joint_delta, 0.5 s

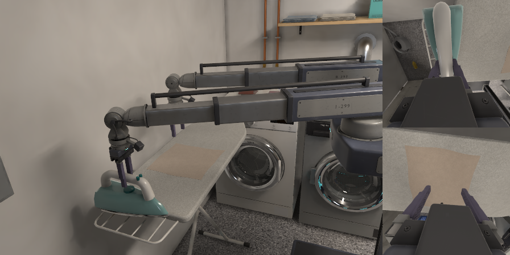R joints -18 193 193 0 -90 18, 801 68 1020, 0 0 -100, 0 -100 0, 80. L joints 25 201 196 0 -90 -25, 774 510 1019, 0 0 -100, 1 -100 0, 29. Torso joints 770. Camera 137 1220 1596, 42 -82 -39, -90 -43 -8

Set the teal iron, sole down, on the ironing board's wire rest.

L522507507500500479471
